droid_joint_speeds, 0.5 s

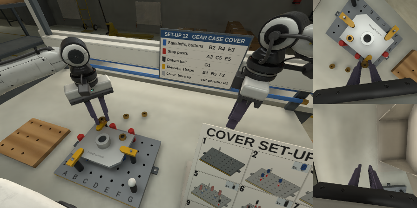R joints 106 22 -99 83 -75 89 -21, 502 -89 169, 0 0 -100, -99 16 0, 27. L joints 67 72 -60 115 87 -100 -87, 396 353 105, 0 0 -100, -79 61 0, 27. Torso joints 374. Base. Camera 148 31 500, 69 27 -67, 37 -93 0

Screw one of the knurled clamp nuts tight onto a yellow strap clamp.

[0.00, 0.00, 0.00, 0.00, 0.00, 0.00, 0.00, 0.79, -0.01, 0.00, 0.01, 0.00, 0.00, -0.01, -0.52, 1.00, 0.000, 0.000, 0.000, 0.000]
